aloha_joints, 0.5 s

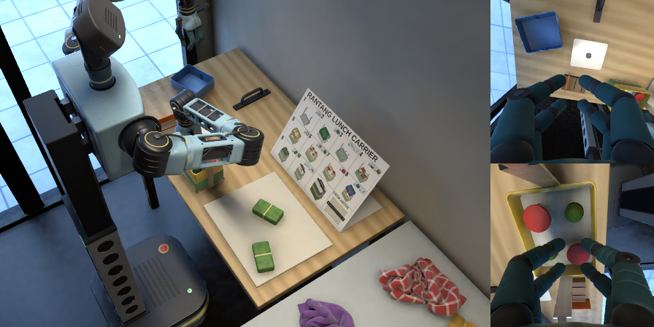R joints 71 13 -103 112 -115 82 109, 292 28 947, 2 -1 -100, -100 10 -2, 18, tips 19 -16 131, 19 18 131, -19 19 131, -19 -17 131. L joints 102 65 -96 105 -84 93 -41, 464 305 1146, 0 0 -100, 17 -99 0, 15, tips 19 15 131, 19 -15 131, -19 -15 131, -19 15 131. Torso joints 831. Base. Camera -182 -1055 2312, 34 53 -78, 84 -54 0
[1.781, 1.140, -1.673, 1.826, -1.466, 1.630, -0.718, 0.13, 0.019, 0.015, 0.131, 0.019, -0.015, 0.131, -0.019, -0.015, 0.131, -0.019, 0.015, 0.131, 1.237, 0.221, -1.797, 1.947, -2.008, 1.436, 1.895, 0.16, 0.019, -0.016, 0.131, 0.019, 0.018, 0.131, -0.019, 0.019, 0.131, -0.019, -0.017, 0.131, 0.831, 0.000, 0.000, 0.000]

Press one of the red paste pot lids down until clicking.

[1.781, 1.141, -1.673, 1.826, -1.466, 1.630, -0.718, 0.13, 0.019, 0.016, 0.131, 0.019, -0.015, 0.131, -0.019, -0.015, 0.132, -0.019, 0.015, 0.131, 1.212, 0.195, -1.861, 1.899, -2.037, 1.362, 1.799, 0.01, 0.019, -0.007, 0.131, 0.019, 0.009, 0.131, -0.019, 0.012, 0.131, -0.019, -0.008, 0.131, 0.831, 0.000, 0.000, 0.000]
